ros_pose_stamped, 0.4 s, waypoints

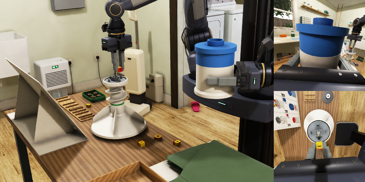R 484 -197 1023, 0 0 -100, -100 -9 0, 19. L 461 270 1090, 73 -68 0, -68 -73 0, 98. Base. Camera 1086 877 1356, -50 -80 -34, -83 55 -5
right_pose: {position: {x: 0.4841, y: -0.1970, z: 1.0231}, orientation: {x: 0.737, y: -0.676, z: 0.000, w: 0.003}}
right_gripper: {position: 0.0191}
left_pose: {position: {x: 0.4608, y: 0.2696, z: 1.0905}, orientation: {x: 0.659, y: -0.259, z: 0.657, w: 0.259}}
left_gripper: {position: 0.0978}
base: {forward: 0.0000, left: 0.0000, turn_left: 0.000}

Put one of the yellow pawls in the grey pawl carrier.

right_pose: {position: {x: 0.4840, y: -0.1963, z: 1.0041}, orientation: {x: 0.735, y: -0.678, z: 0.002, w: -0.001}}
right_gripper: {position: 0.0000}
left_pose: {position: {x: 0.4608, y: 0.2695, z: 1.0910}, orientation: {x: 0.659, y: -0.259, z: 0.657, w: 0.259}}
left_gripper: {position: 0.0880}
base: {forward: 0.0001, left: 0.0001, turn_left: 0.000}
